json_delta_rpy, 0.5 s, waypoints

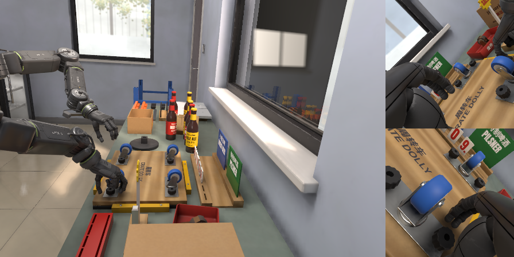R 537 -74 53, 0 0 -100, 99 15 0, 50, tips 13 8 104, 19 71 105, 5 71 105, -8 33 54, -18 33 49. L 493 130 154, 32 -19 -93, -80 47 -38, 50, tips 13 -8 104, 20 -71 105, 5 -71 105, -8 -34 56, -18 -33 50. Base. Camera 690 -821 519, 13 94 -31, 99 -11 6

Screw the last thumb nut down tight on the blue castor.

{"right": {"position": {"x": 0.2, "y": 2.6, "z": 27.7}, "rotation": {"roll": 0.3, "pitch": -0.2, "yaw": 20.3}, "grip": 0.62, "thumb": {"thumb_x": 0.1, "thumb_y": 0.3, "thumb_z": 0.0}, "index": {"index_x": 0.3, "index_y": 0.1, "index_z": 0.0}, "middle": {"middle_x": 0.4, "middle_y": -0.5, "middle_z": -0.1}, "ring": {"ring_x": 0.0, "ring_y": -0.2, "ring_z": 1.1}, "little": {"little_x": 0.3, "little_y": -0.4, "little_z": 1.3}}, "left": {"position": {"x": -0.3, "y": -0.2, "z": 0.2}, "thumb": {"thumb_x": -0.2, "thumb_y": 0.7, "thumb_z": 0.2}, "index": {"index_x": -0.2, "index_y": -0.5, "index_z": 0.0}, "middle": {"middle_x": 0.6, "middle_y": -0.2, "middle_z": 0.2}, "ring": {"ring_x": -0.1, "ring_y": -0.1, "ring_z": -0.8}, "little": {"little_x": 0.3, "little_y": 0.0, "little_z": 0.2}}, "base": {"forward": 0.0, "left": 0.1, "turn_left": 0.0}}
